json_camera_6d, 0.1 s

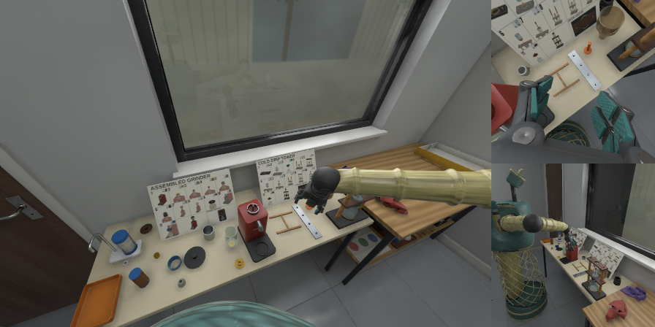R 272 173 712, 8 52 85, 84 43 -34, 78. Base. Camera 843, 0 -80 -60
{"arm": {"position": [0.272, 0.173, 0.712], "rotation": [0.537, -0.740, 0.404, 0.840, 0.425, -0.338], "gripper": 0.078}, "base": [0.000, 0.000, 0.000]}

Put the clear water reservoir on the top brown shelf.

{"arm": {"position": [0.223, 0.195, 0.705], "rotation": [0.451, -0.799, 0.398, 0.890, 0.371, -0.265], "gripper": 0.078}, "base": [0.000, 0.000, 0.000]}
